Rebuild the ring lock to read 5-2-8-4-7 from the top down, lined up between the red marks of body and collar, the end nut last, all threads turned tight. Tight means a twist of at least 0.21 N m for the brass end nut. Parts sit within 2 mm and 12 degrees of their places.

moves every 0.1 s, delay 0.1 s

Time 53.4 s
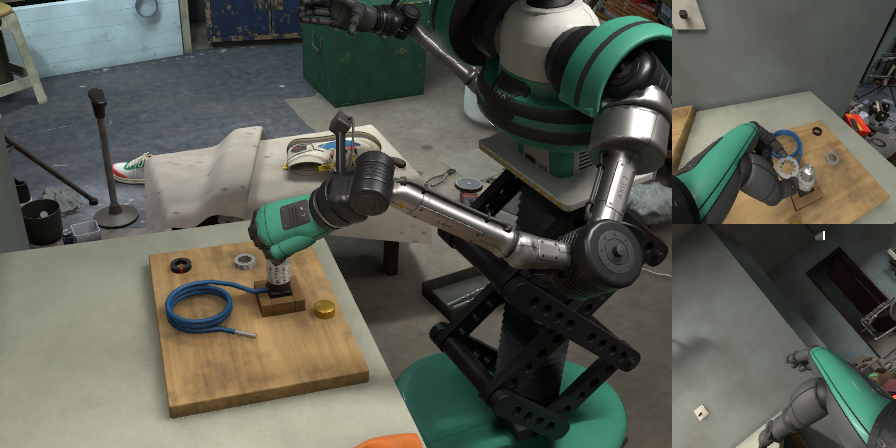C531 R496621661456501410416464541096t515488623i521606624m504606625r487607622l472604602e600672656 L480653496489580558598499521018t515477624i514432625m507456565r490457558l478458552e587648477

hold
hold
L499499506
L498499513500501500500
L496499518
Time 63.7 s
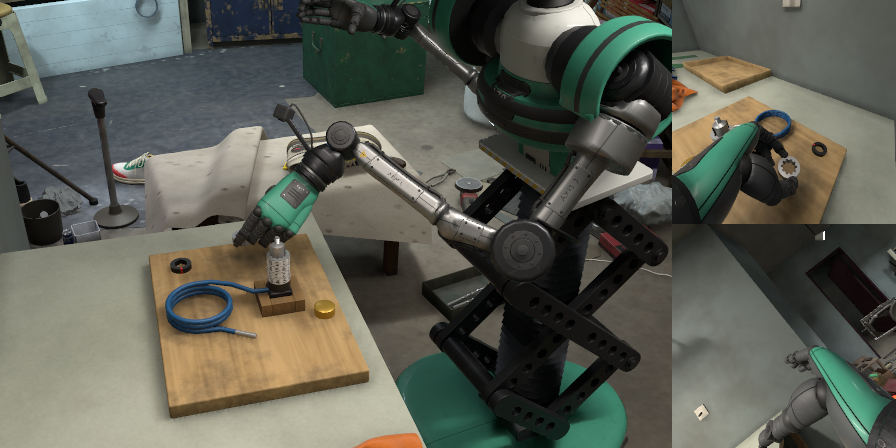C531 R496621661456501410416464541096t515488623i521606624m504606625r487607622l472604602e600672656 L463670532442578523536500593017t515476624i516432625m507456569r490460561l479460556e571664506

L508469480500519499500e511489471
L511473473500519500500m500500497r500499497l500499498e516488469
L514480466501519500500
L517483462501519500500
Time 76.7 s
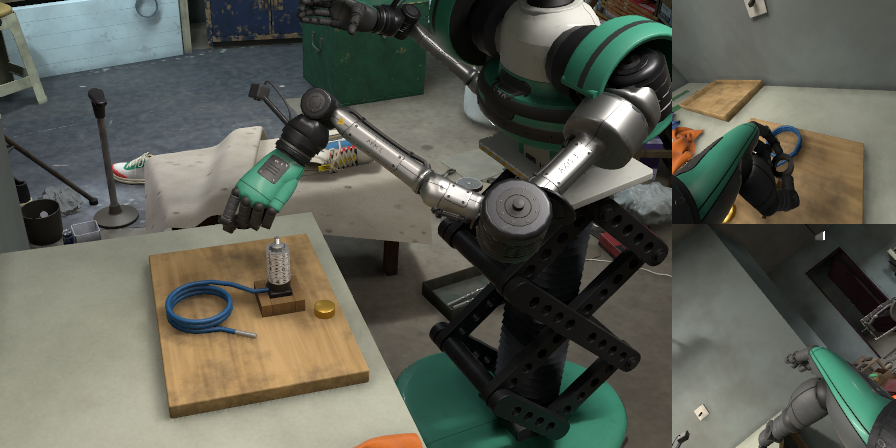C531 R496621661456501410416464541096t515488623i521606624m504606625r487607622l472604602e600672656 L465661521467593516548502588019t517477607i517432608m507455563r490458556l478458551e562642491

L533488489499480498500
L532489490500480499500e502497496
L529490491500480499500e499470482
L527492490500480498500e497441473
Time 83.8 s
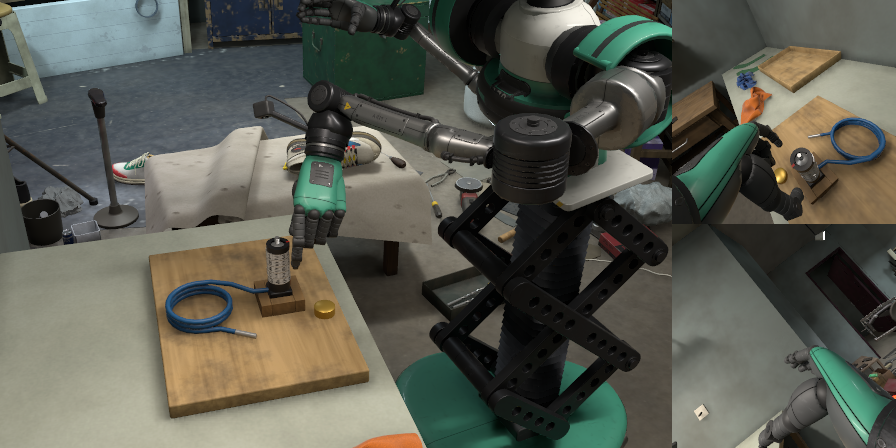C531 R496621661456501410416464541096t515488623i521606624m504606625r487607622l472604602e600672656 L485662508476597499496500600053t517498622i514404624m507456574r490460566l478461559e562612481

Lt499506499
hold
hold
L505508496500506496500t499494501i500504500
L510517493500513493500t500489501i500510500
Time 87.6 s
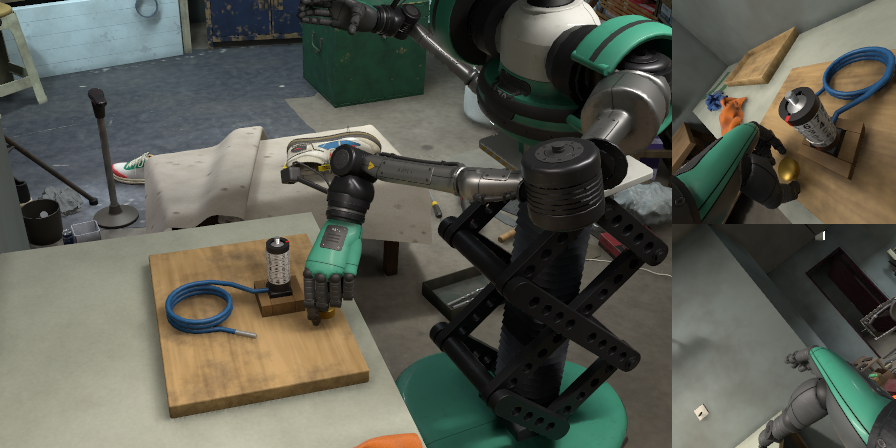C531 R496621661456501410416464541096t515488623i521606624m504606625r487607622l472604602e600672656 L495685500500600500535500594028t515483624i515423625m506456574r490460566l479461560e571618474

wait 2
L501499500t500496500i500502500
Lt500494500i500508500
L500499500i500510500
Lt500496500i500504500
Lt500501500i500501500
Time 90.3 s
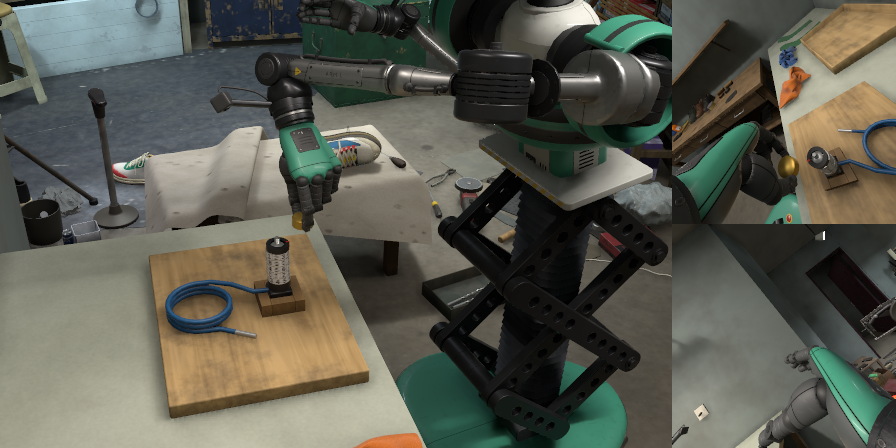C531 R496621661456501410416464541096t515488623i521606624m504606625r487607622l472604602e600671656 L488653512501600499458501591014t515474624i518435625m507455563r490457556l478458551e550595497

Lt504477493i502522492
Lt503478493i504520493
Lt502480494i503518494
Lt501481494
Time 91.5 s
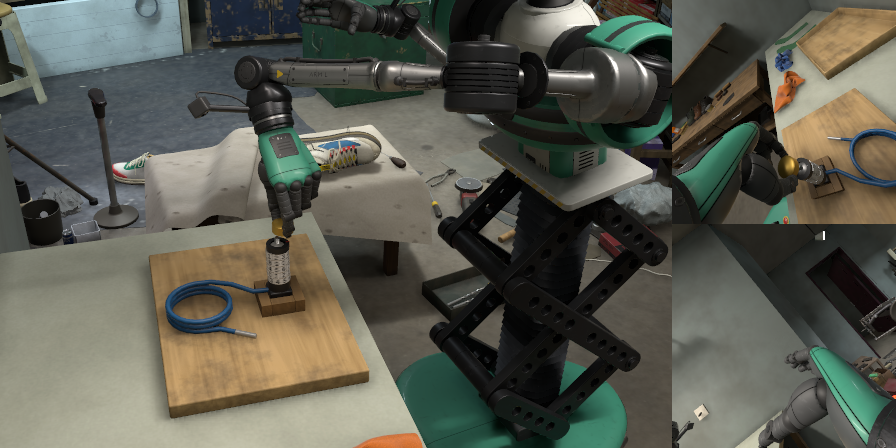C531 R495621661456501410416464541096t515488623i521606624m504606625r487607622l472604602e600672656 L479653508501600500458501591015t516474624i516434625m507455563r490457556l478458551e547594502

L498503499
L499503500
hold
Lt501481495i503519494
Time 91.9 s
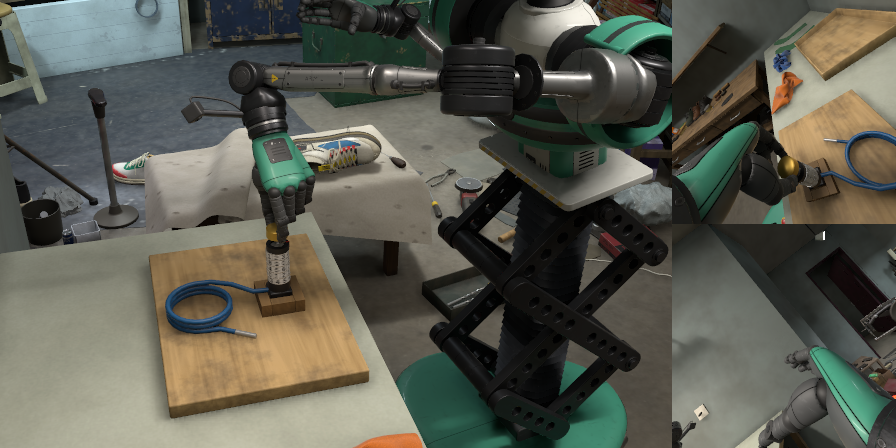C531 R496621661456501410416464541096t515488623i521606624m504606625r487607622l472604602e600672656 L478654507501600499459501591015t516474624i515434625m507455563r490457556l478458551e547596504

hold
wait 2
Lt501482495i503518494
L500500500500500499500
L500501500
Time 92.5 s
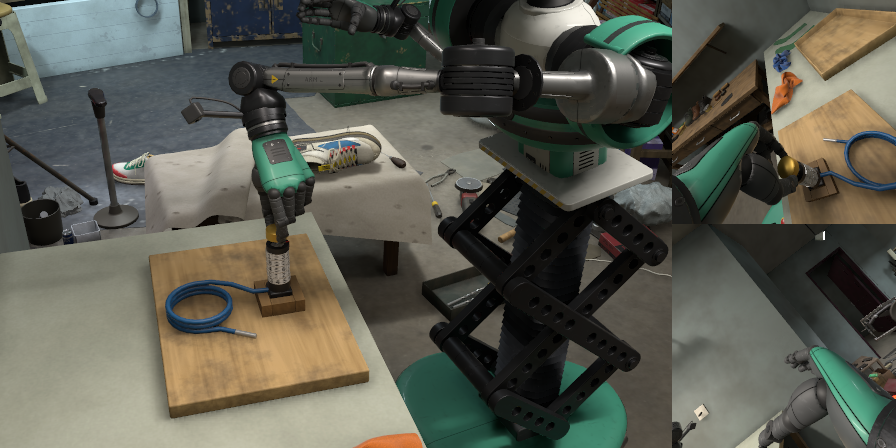C531 R496621661456501410416464541096t515488623i521606624m504606625r487607622l472604602e600672656 L478655507501600499459501591015t516474624i515434625m507455563r490457556l478458551e546596504

hold
L500502500
hold
L501502500
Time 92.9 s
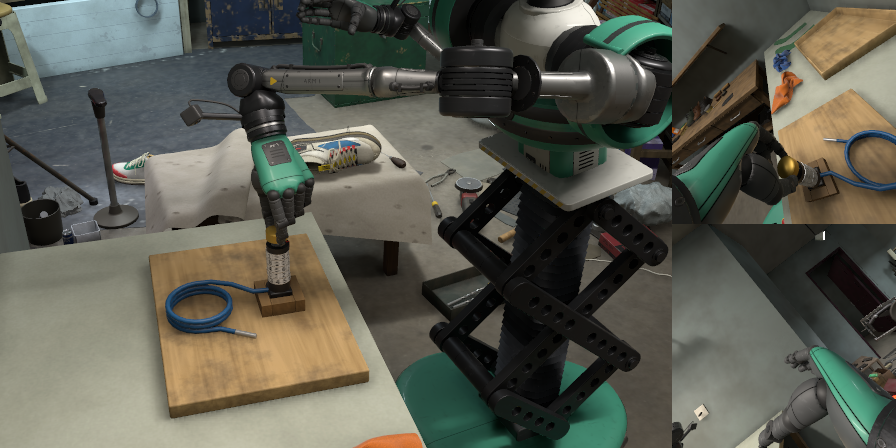C531 R496621661456501410416464541096t515488623i521606624m504606625r487607622l472604602e600672656 L478655507502600499459501591015t516474624i515434625m507455563r490457556l478458551e546596504

L500499500t500481495
L500499500
hold
hold
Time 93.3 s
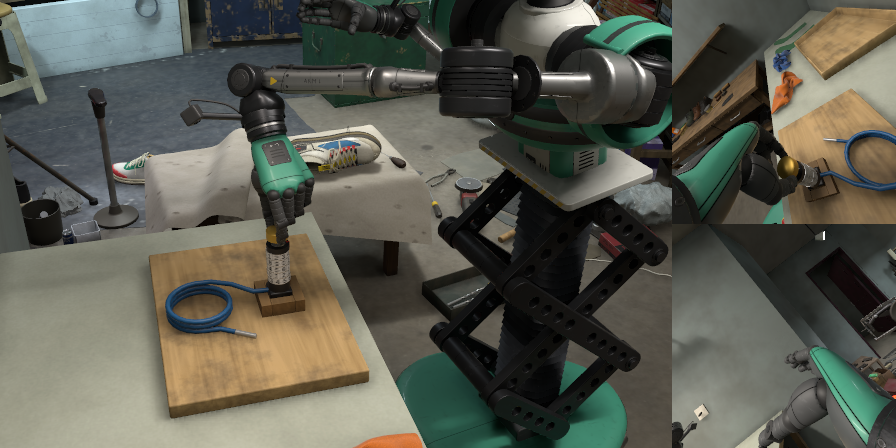C531 R496621661456501410416464541096t515488623i521606624m504606625r487607622l472604602e600672656 L478655507502600499459501591015t515474624i515434625m507455563r490457556l478458551e546596504

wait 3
L500499500
Lt502480494i503519494
L500498500
hold
L500497500
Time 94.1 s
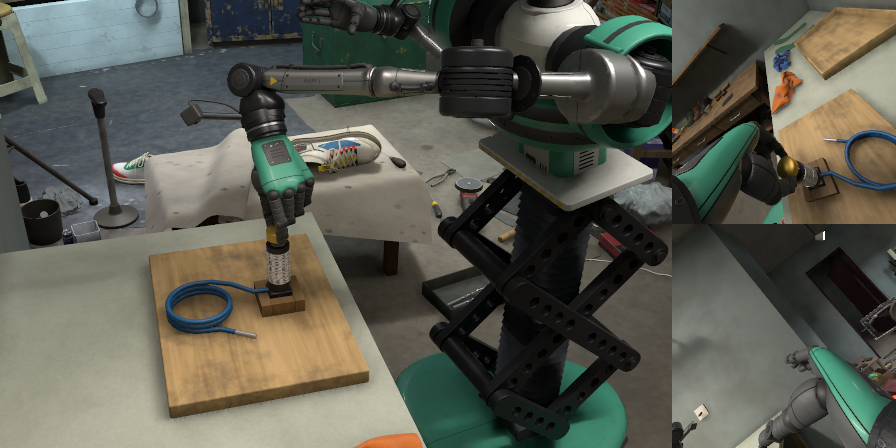C531 R496621661456501410416464541096t515488623i521606624m504606625r487607622l472604602e600672656 L478655507502600499459501591015t514474624i515434625m507455563r490457556l478458551e546596504

Lt502481495i503518494
hold
L501498500
hold
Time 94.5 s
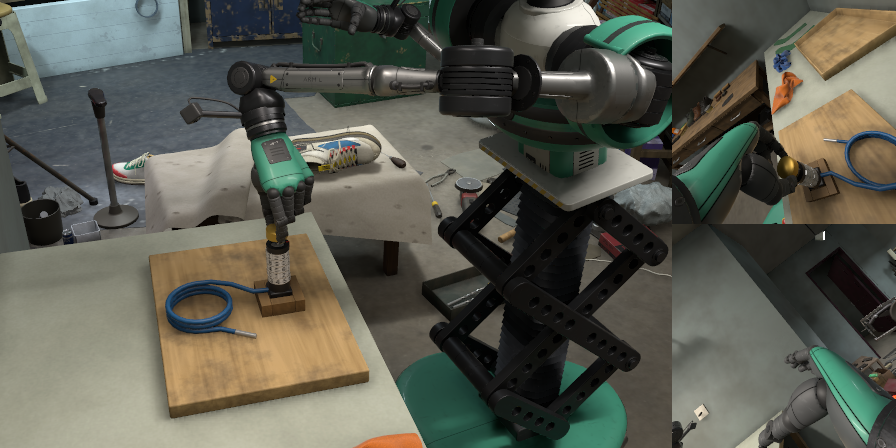C531 R496621661456501410416464541096t515488623i521606624m504606625r487607622l472604602e600672656 L478654507502600499459501591015t514474624i515434625m507455563r490457556l478458551e546596504

hold
Lt502482495
hold
hold
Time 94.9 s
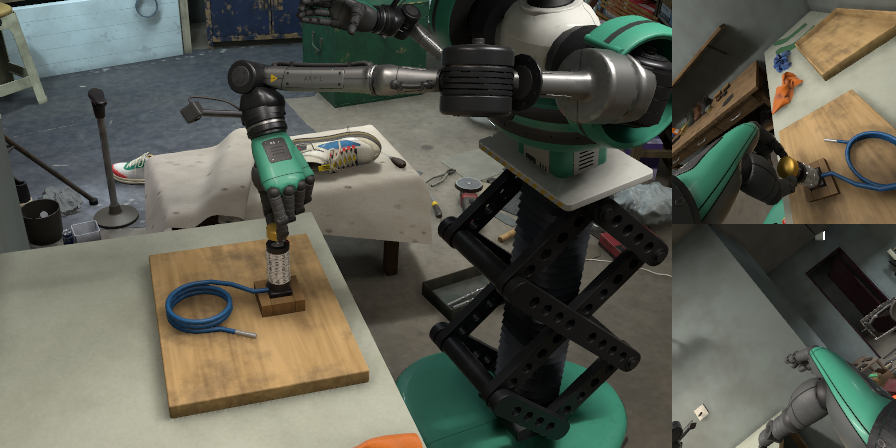C531 R496621661456501410416464541096t515488623i521606624m504606625r487607622l472604602e600672656 L478654507502600499459501591015t515474624i515434625m507455563r490457556l478458551e546596504

L501500500
L501501500499500501500
hold
hold
hold
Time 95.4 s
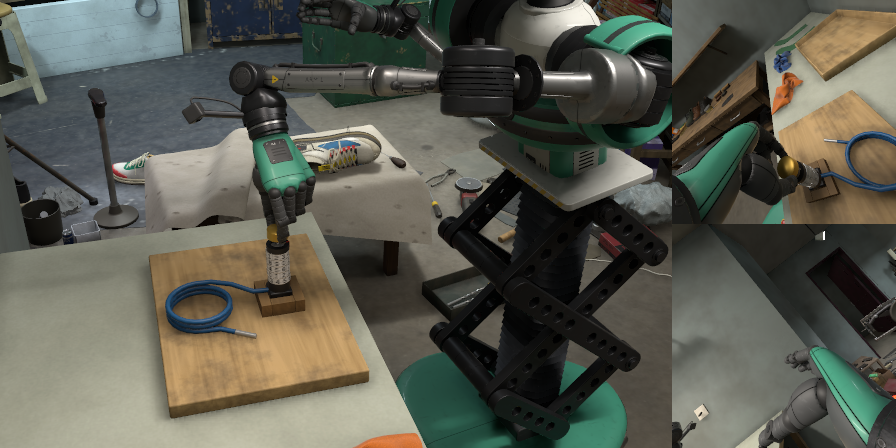C531 R496621661456501410416464541096t515488623i521606624m504606625r487607622l472604602e600672656 L478655507501600499459502591015t515474624i515434625m507455563r490457556l478458551e547596503

L500500499501500500500
L500501499
L501502499
L501502500
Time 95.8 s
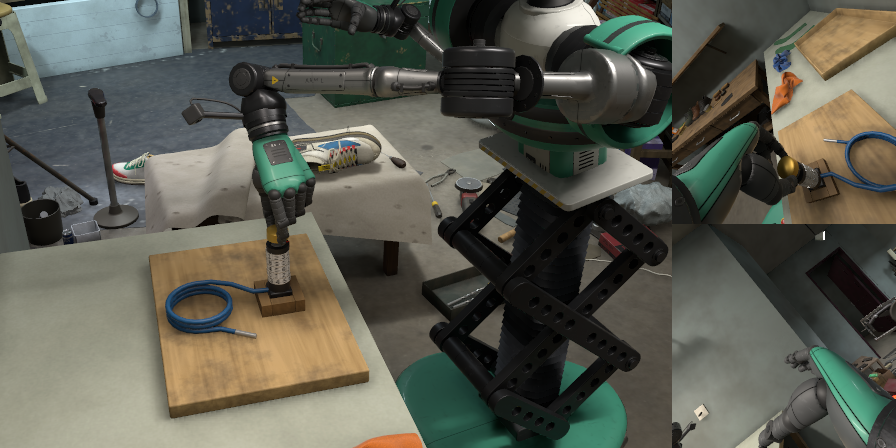C531 R496621661456501410416464541096t515488623i521606624m504606625r487607622l472604602e600672656 L478655507501600499459501591015t515474624i515434625m507455563r490457556l478458551e547596503

L500502500
L500502500
L500499500
hold
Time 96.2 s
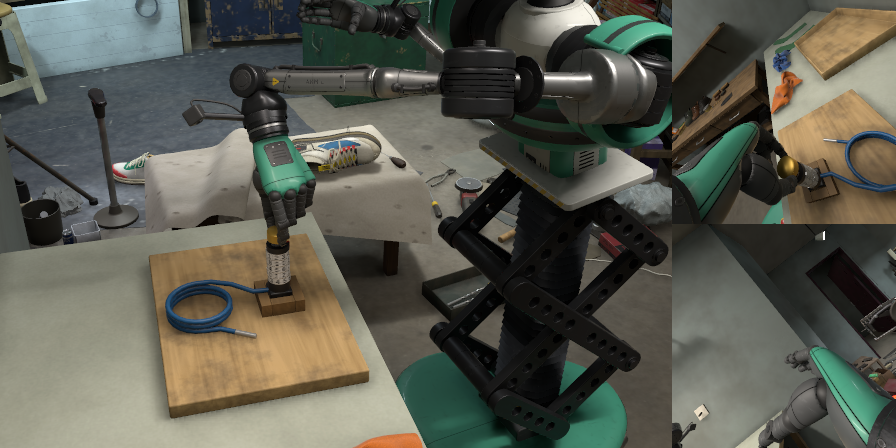C531 R496621661456501410416464541096t515488623i521606624m504606625r487607622l472604602e600672656 L478655507501600499459501591015t515474624i515434625m507455563r490457556l478458551e547596503

hold
hold
hold
hold
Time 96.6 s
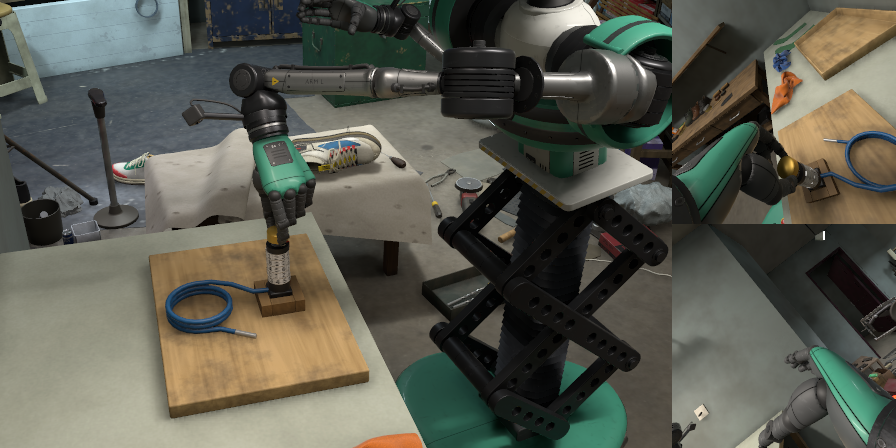C531 R496621661456501410416464541096t515488623i521606624m504606625r487607622l472604602e600672656 L478655506501600499459501591015t515474624i515434625m507455563r490457556l478458551e547596503

hold
Lt502481495i503519494
L500499500
L500498500
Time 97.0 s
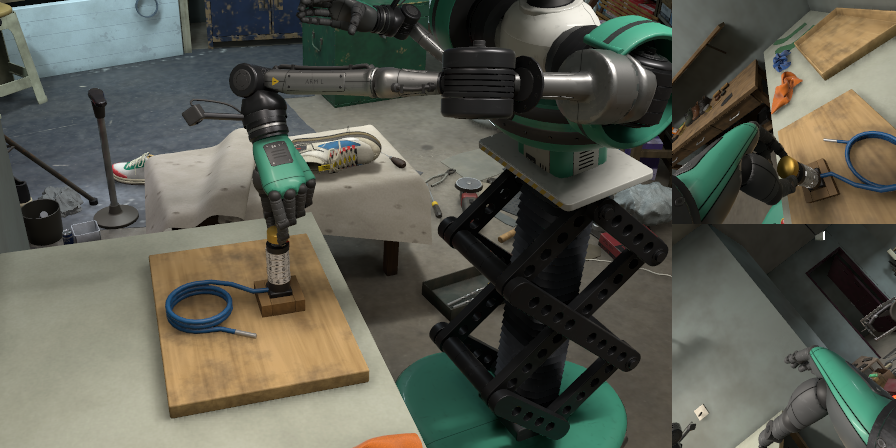C531 R496621661456501410416464541096t515488623i521606624m504606625r487607622l472604602e600672656 L478655506501600499459501591015t515474624i515434625m507455563r490457556l478458551e547596503

hold
L500498500
L501498500
hold
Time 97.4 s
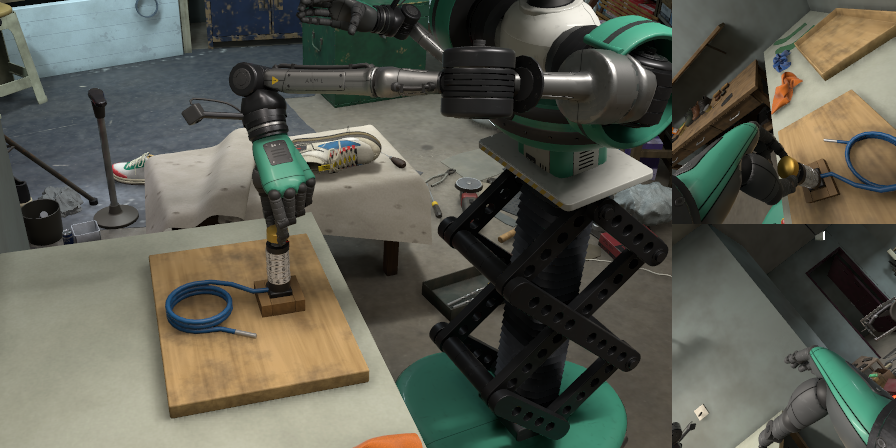C531 R496621661456501410416464541096t515488623i521606624m504606625r487607622l472604602e600672656 L478655506501600499459501591015t515474624i515434625m507455563r490457556l478458551e547596503

L500498500
L500498500i503518494
hold
hold
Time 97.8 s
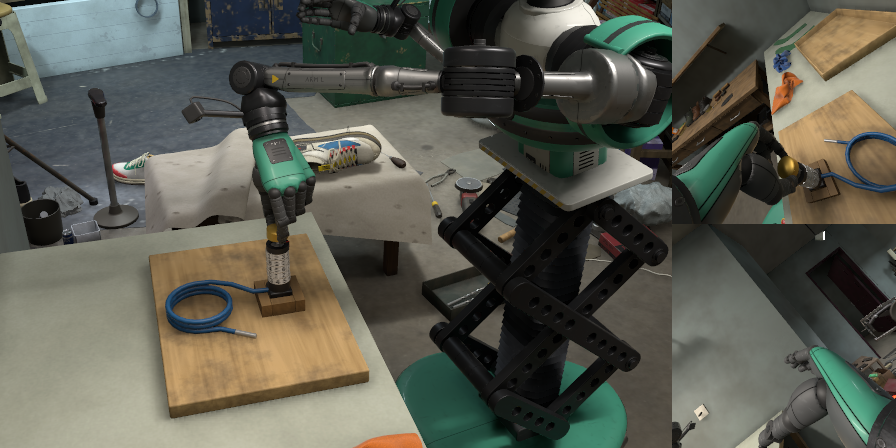C531 R496621661456501410416464541096t515488623i521606624m504606625r487607622l472604602e600672656 L478654506501600499459501591015t515474624i515434625m507455563r490457556l478458551e547596503

L500499500
L499500502
L498501503
L498501503500500499500
hold
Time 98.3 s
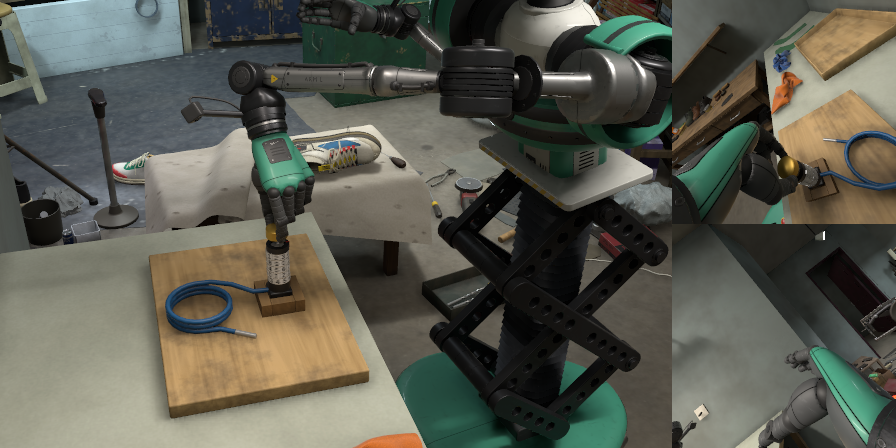C531 R496621661456501410416464541096t515488623i521606624m504606625r487607622l472604602e600672656 L478654507501600499459501591015t515474624i515434625m507455563r490457556l478458551e546596504

hold
hold
L500500499
L500501499500500501500
L500502499
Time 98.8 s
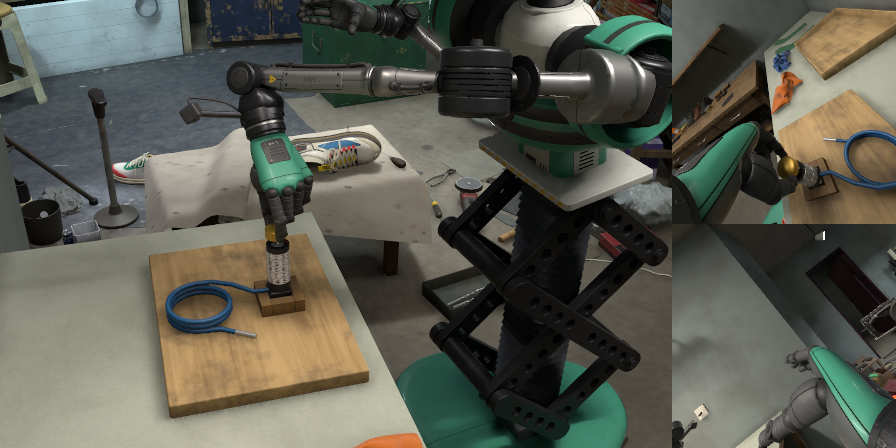C531 R496621661456501410416464541096t515488623i521606624m504606625r487607622l472604602e600672656 L477655507502600499459501591015t515474624i515434625m507455563r490457556l478458551e546596504

L501502500
L501502500
L500502500
L500499500
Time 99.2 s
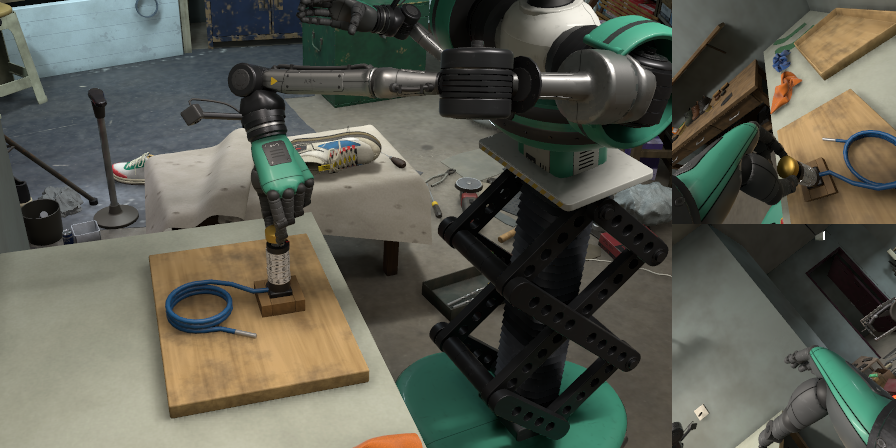C531 R496621661456501410416464541096t515488623i521606624m504606625r487607622l472604602e600672656 L477655507501600499459501591015t515474624i515434625m507455563r490457556l478458551e546597504

hold
hold
hold
hold
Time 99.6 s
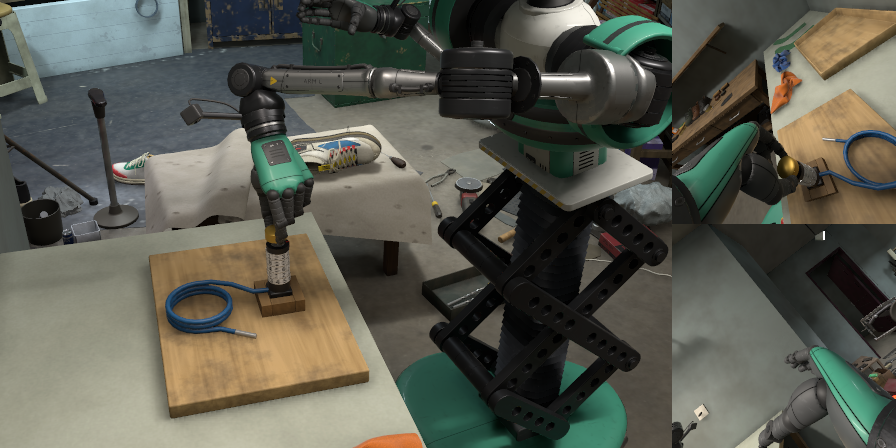C531 R496621661456501410416464541096t515488623i521606624m504606625r487607622l472604602e600672656 L477655507501600499459501591015t515474624i515434625m507455563r490457556l478458551e546597504

hold
hold
Lt500481494i503519494
L500499500
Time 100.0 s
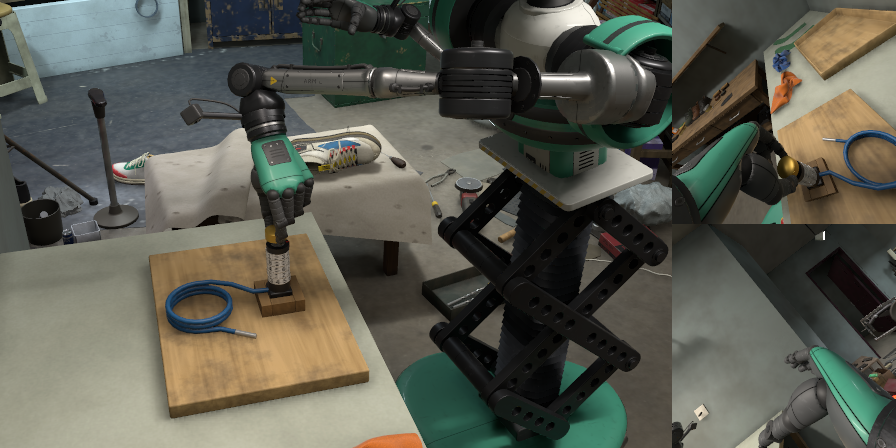C531 R496621661456501410416464541096t515488623i521606624m504606625r487607622l472604602e600672656 L477655507501600499459501591015t515474624i515434625m507455563r490457556l478458551e546597504

L500498500
hold
L500498500
L500498500
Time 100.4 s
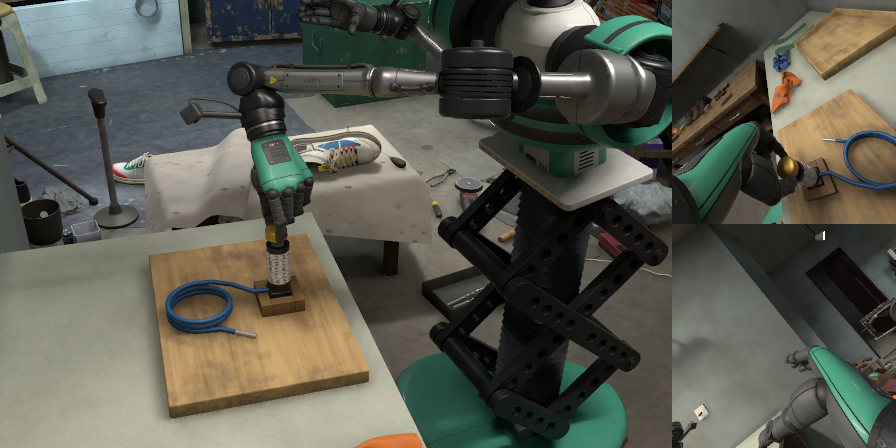C531 R496621661456501410416464541096t515488623i521606624m504606625r487607622l472604602e600672656 L477655507501600499459501591015t514474624i515434625m507455563r490457556l478458551e546596504

L500497500
Lt502482495i503518494
hold
L501499500
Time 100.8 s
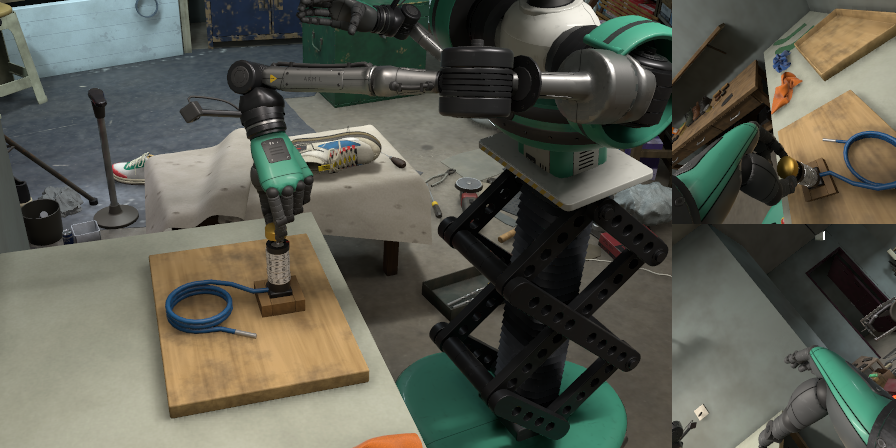C531 R496621661456501410416464541096t515488623i521606624m504606625r487607622l472604602e600672656 L477654507501600499459501591015t514474624i515434625m507455563r490457556l478458551e546596504

hold
hold
L500499500
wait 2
L509497504
L520495510
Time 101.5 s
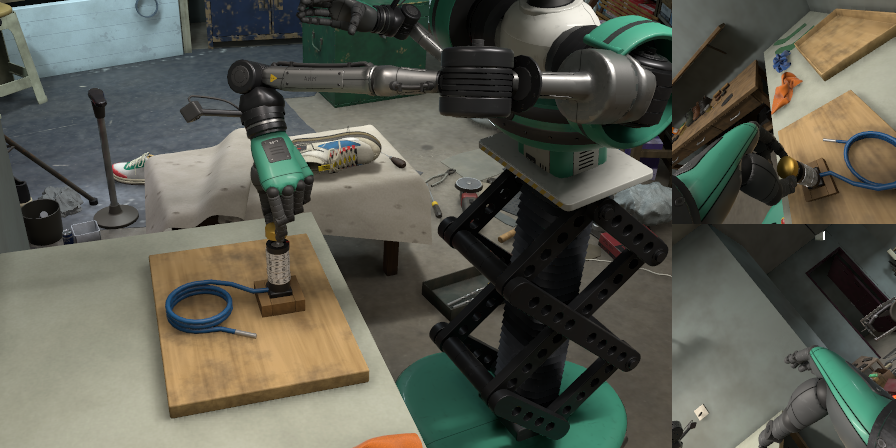C531 R496621661456501410416464541096t515488623i521606624m504606625r487607622l472604602e600672656 L477654507501600499459501591015t514474624i515434625m507455563r490457556l478458551e546596504

L525494512e511487485
L523496511e511485489
L515498507e506489495
Le502495499
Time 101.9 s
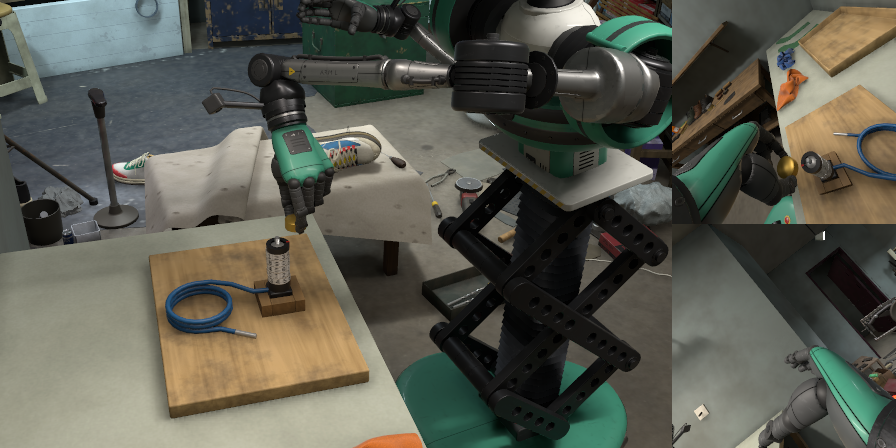C531 R496621661456501410416464541096t515488623i521606624m504606625r487607622l472604602e600672656 L486652511500600499459501591015t514474624i515434625m507455563r490457556l478458551e550592499

L501500501
hold
hold
hold
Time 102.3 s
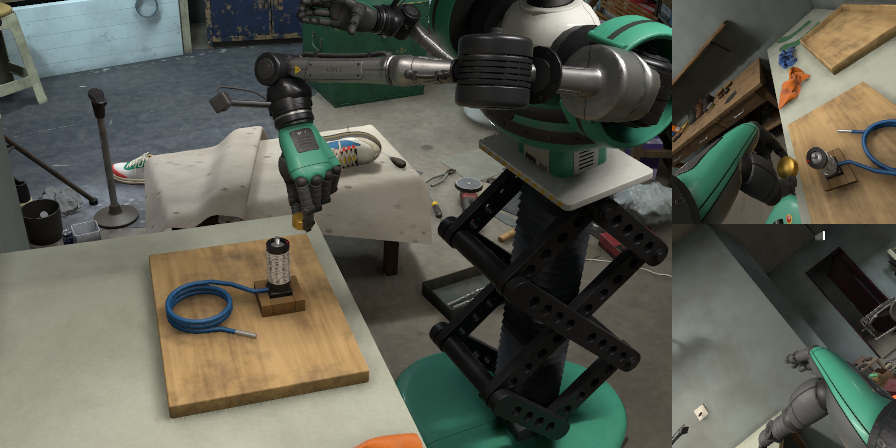C531 R495621661456501410416464541096t515488623i521606624m504606625r487607622l472604602e600672656 L487653512501600499459501591015t514474624i515434625m507455563r490457556l478458551e551590498

L495499497t503481495
L489499494
L484500491
L482501490
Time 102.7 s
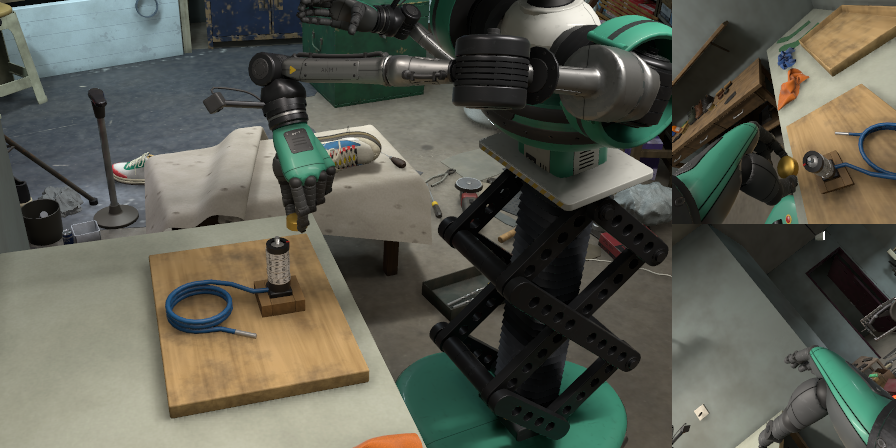C531 R496621661456501410416464541096t515488623i521606624m504606625r487607622l472604602e600672656 L484652510501600500459501591015t515474624i515434625m507455563r490457556l478458551e550591499

L484502491
L488502493
L493503496
L496503498
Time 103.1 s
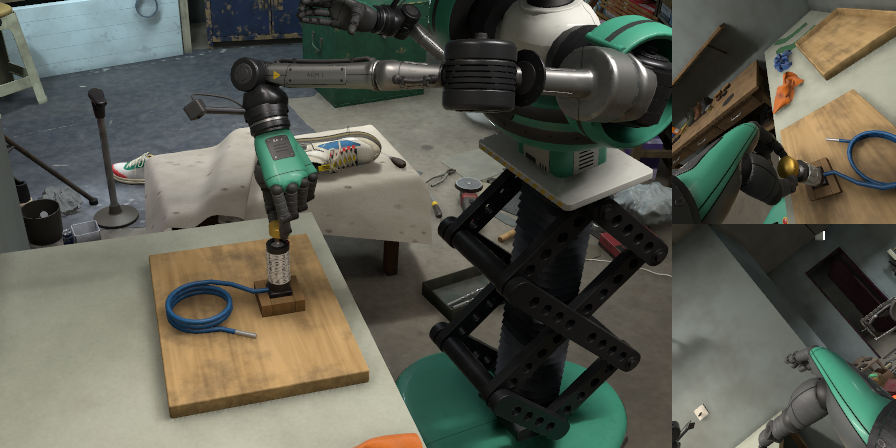C531 R496621661456501410416464541096t515488623i521606624m504606625r487607622l472604602e600672656 L478653507501600500459501591015t516474624i515434625m507455563r490457556l478458551e547594503

L499503499
hold
hold
hold
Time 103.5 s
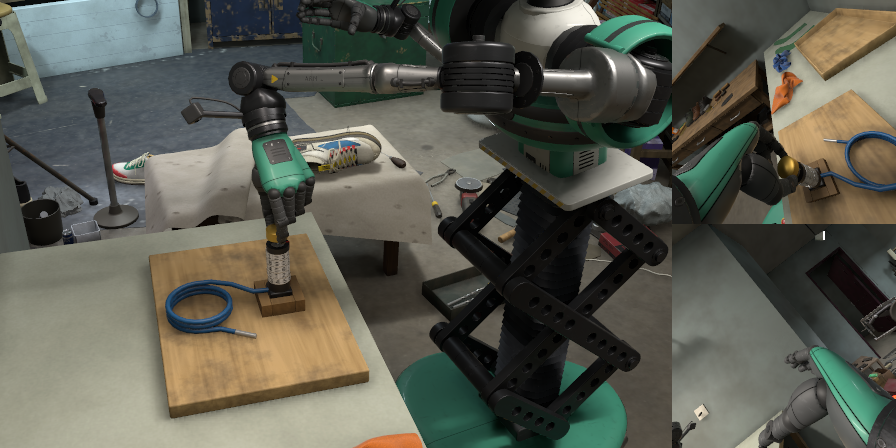C531 R496621661456501410416464541096t515488623i521606624m504606625r487607622l472604602e600672656 L478655507501600499459501591015t516474624i515434625m507455563r490457556l478458551e547595504

L500500501
L499500501t500482495
hold
hold
hold
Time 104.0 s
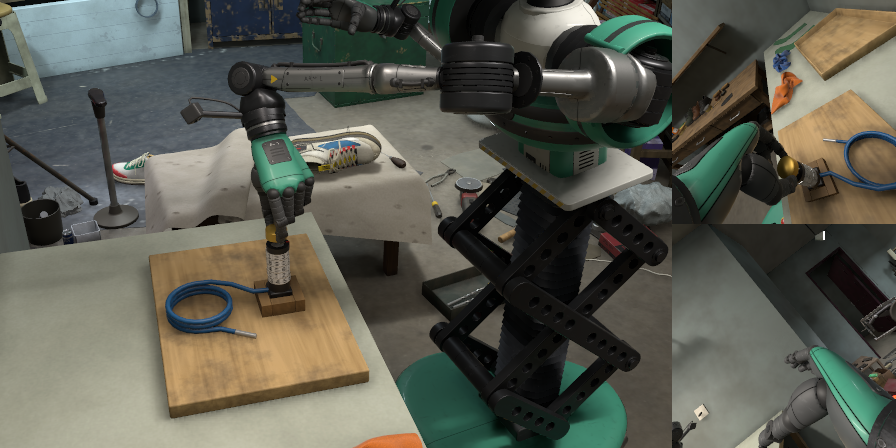C531 R496621661456501410416464541096t515488623i521606624m504606625r487607622l472604602e600672656 L478655507501600499459501591015t515474624i515434625m507455563r490457556l478458551e546595504

hold
L501501500
L501502500
L500502500
L500502500
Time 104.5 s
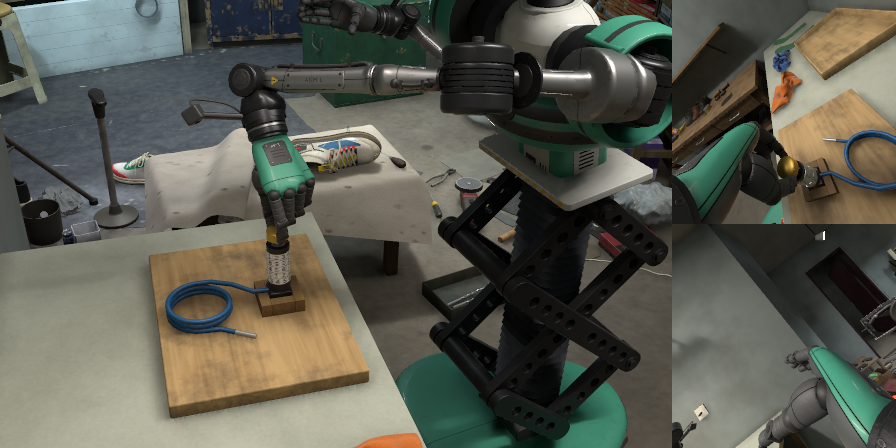C531 R496621661456501410416464541096t515488623i521606624m504606625r487607622l472604602e600672656 L478655507501600499459501591015t514474624i515434625m507455563r490457556l478458551e546595504

L500502500
L500503500
L500502499t502481495
L501502499
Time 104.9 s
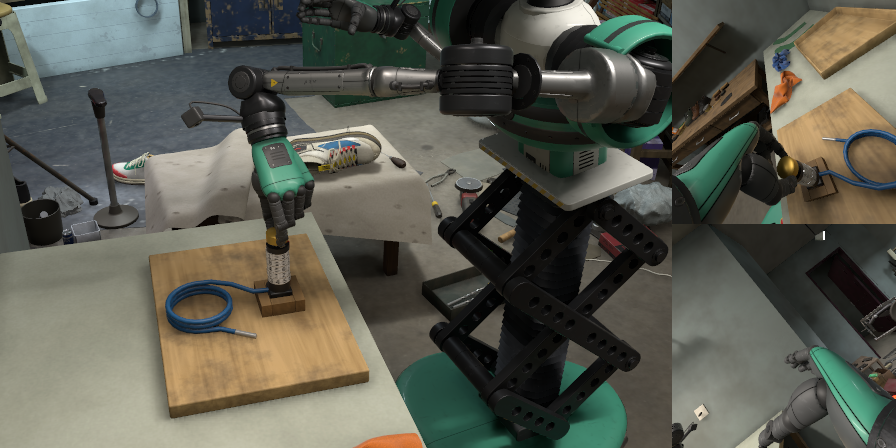C531 R496621661456501410416464541096t515488623i521606624m504606625r487607622l472604602e600672656 L478656507501600499459501591015t514474624i515434625m507455563r490457556l478458551e546596504

L501501499
L500499500
hold
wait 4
L501499499500506500500t503479494i503519494
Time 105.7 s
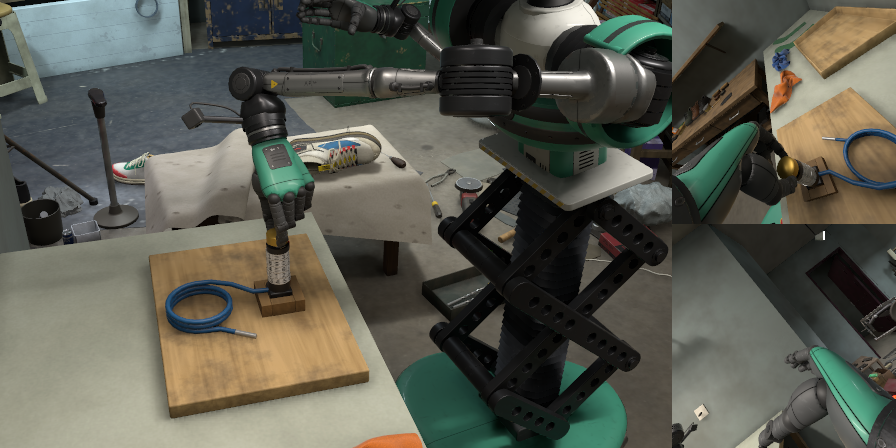C531 R496621661456501410416464541096t515488623i521606624m504606625r487607622l472604602e600672656 L478657507501600499459501591015t514475624i515435625m507455563r490457556l478458551e546596504

L501499499500514501500
L500500498500529501500
L500500498501543500500
L500500498501552500500t501480494i503517494e530484463
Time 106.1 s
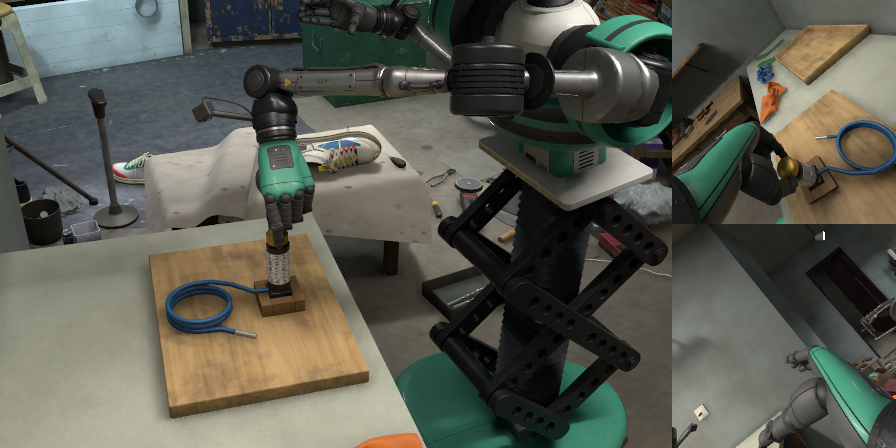C531 R496621661456501410416464541096t515488623i521606624m504606625r487607622l472604602e600672656 L478657507500600499485501599015t515475624i515435625m507455563r490457556l478458551e549594499

L500500498501554500500
L500500498500554500500t501481495i503516495e535490465
L500500498500554500500t501479494i503516495
L500500499501554500500t501476493i503518494
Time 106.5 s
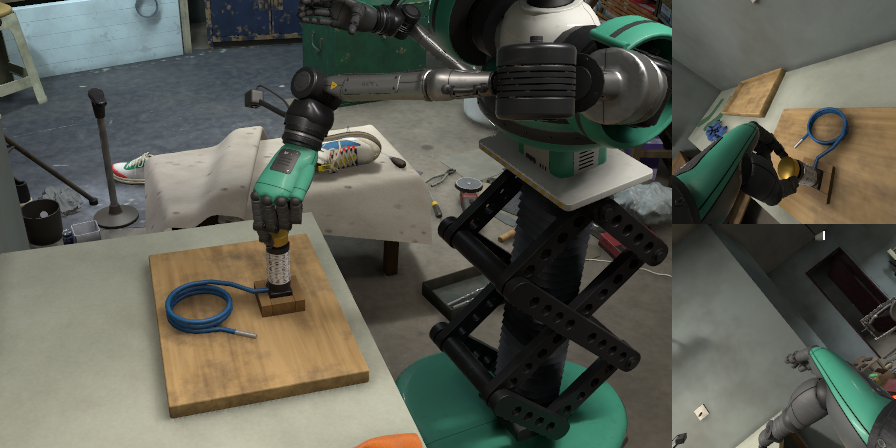C531 R496621661456501410416464541096t515488623i521606624m504606625r487607622l472604602e600672656 L478657507500600499556500583016t517476624i516436624m507455563r490457556l478458551e561589485

L500500499501554500500t500476493e535509469
L500500499501554500500
L500500499501552501500t499478493e525511481
L500500498501549501500
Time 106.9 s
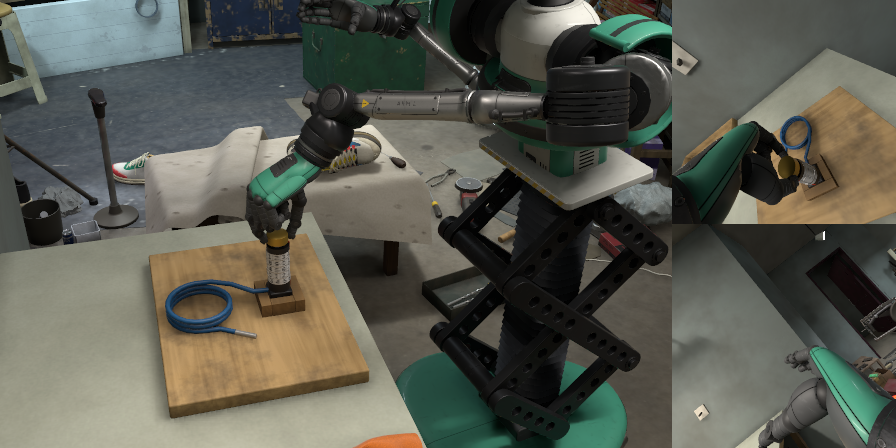C531 R496621661456501410416464541096t515488623i521606624m504606625r487607622l472604602e600671656 L478657507501600499597499522015t517475624i516435625m507455563r490457556l478458551e574591474

L500500498501546500500
L499500498501544500500
L499500499501544500500t499480494e495532498
L500500498501545500500e487537503
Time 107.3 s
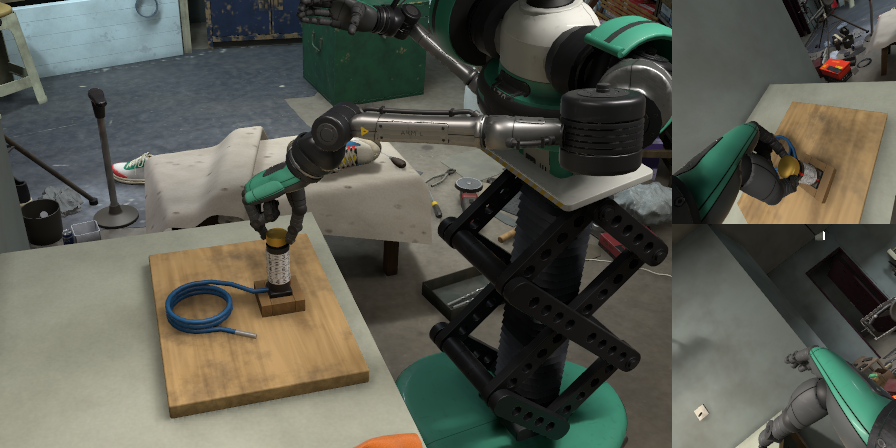C531 R496621661456501410416464541096t515488623i521606624m504606625r487607622l472604602e600672656 L477657508500600499592499460015t517474624i516435625m507455563r490457556l478458551e578598470

L500500498501549499500
L499500498501552499500
L499500499501554500500t498481495i502519494
L499500499501551500500
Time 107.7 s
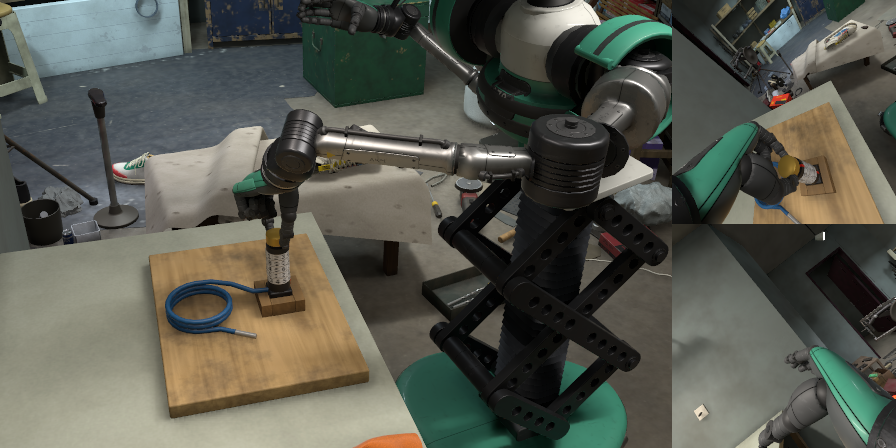C531 R496621661456501410416464541096t515488623i521606624m504606625r487607622l472604602e600672656 L477657507500600499546499411015t517474624i516434625m507455563r490457556l478458551e570610474

L500500499501534500500t498482495
L500500499500514499500t497484495i503518494
Lt497486496i503516495
Lt498487497i503515496
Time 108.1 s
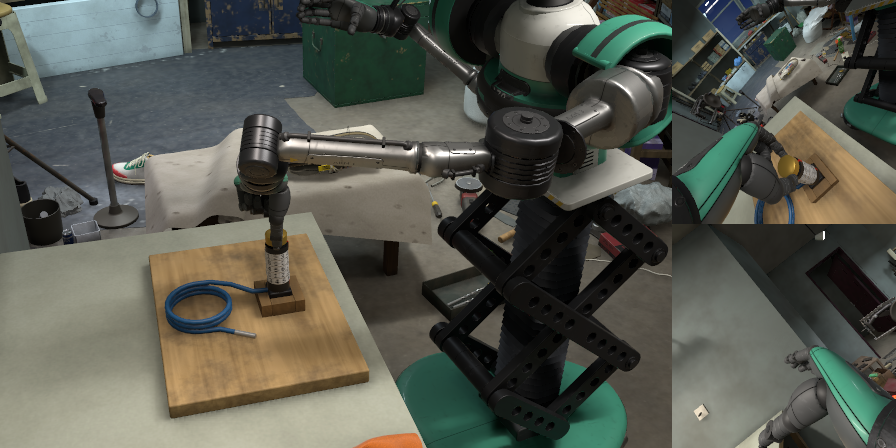C531 R495621661456501410416464541096t515488623i521606624m504606625r487607622l472604602e600672656 L477657507500600500509500400014t516473624i515433625m507455563r490457556l478458551e559612484

hold
Lt499493498i501508498
Lt501500500i499500500
Lt500501500i499499500
Lt500502500
